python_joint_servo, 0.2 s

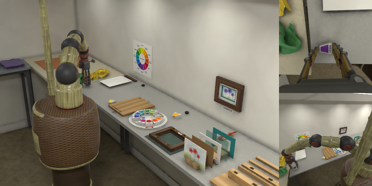R joints -67 62 16 43 0 58 -125, 353 742 858, 0 0 -100, 20 -98 0, 56. Torso joints 277. Base. Camera -385 -1808 1846, 40 83 -38, 90 -44 0
arm.servo_j([-1.161, 1.078, 0.282, 0.754, -0.004, 1.017, -2.183])
arm.gripper.move(0.056)
torso.move(0.277)
base.move(0.000, 0.000, 0.000)

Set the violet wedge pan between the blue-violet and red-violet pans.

arm.servo_j([-1.161, 1.081, 0.284, 0.754, -0.004, 1.011, -2.184])
arm.gripper.move(0.046)
